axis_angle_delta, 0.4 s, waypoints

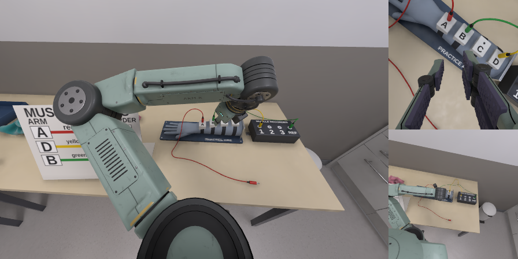R 604 -95 192, 48 11 -87, 54 -82 20, 27. Base. Camera 236 1 532, 68 1 -73, 1 -100 0

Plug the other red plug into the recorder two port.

position: -5.5 -5.3 1.3; rotation: -0.40 0.62 0.68 28.6
base: 0.0 0.0 0.0
